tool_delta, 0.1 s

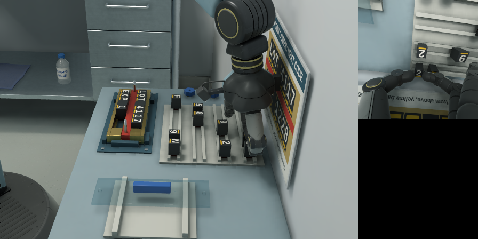R 164 528 779, 15 99 0, -5 1 100, 16, tips 0 -21 158, 30 122 160, 0 19 159, -30 124 157. Base. Camera 572, 1 52 85, 100 -2 0

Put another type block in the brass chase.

R501499502500500500495t500505500i500502498m500496501r500501500 B500500500
